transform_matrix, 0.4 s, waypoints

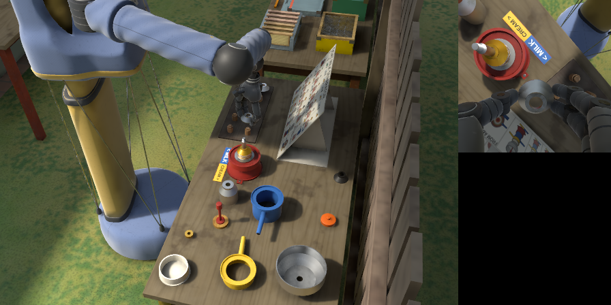R 583 -140 171, -9 -6 -99, -56 83 0, 52, tips 0 -37 176, 15 37 178, -15 37 178. Base. Camera 698 -1681 1507, -9 70 -71, 100 9 -4
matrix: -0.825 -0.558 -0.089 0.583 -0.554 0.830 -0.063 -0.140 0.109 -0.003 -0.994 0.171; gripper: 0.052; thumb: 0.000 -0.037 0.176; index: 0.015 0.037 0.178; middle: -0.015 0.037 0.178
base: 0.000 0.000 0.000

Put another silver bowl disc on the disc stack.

matrix: -0.819 -0.560 -0.126 0.576 -0.552 0.829 -0.093 -0.234 0.156 -0.007 -0.988 0.191; gripper: 0.037; thumb: 0.000 -0.023 0.173; index: 0.015 0.024 0.175; middle: -0.015 0.026 0.176
